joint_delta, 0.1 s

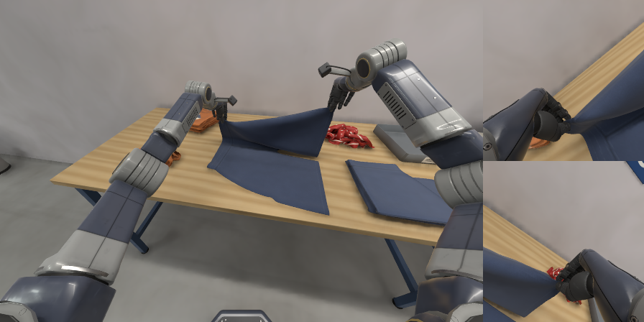R joints 40 100 -62 60 56 -73 31, 703 -334 1071, 27 -7 -96, 93 -23 28, 0, tips 16 38 125, 22 52 126, 4 50 126, -12 47 122, -27 49 110. L joints 1 91 -47 23 47 -53 3, 812 83 968, 27 -6 -96, -93 23 -28, 0, tips 13 -36 125, 21 -51 126, 1 -51 125, -12 -47 122, -28 -49 110. Torso joints 432. Base. Head 0 40. Camera 120 -1 1302, 76 0 -65, 0 -100 0

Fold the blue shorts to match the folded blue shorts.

R544469499599477494548500t505541476i497473486m501487492r500500500l500500500 L542457490604477490547500t509457476i497525487m504512494r500499500l500500500 B500500500 E500501
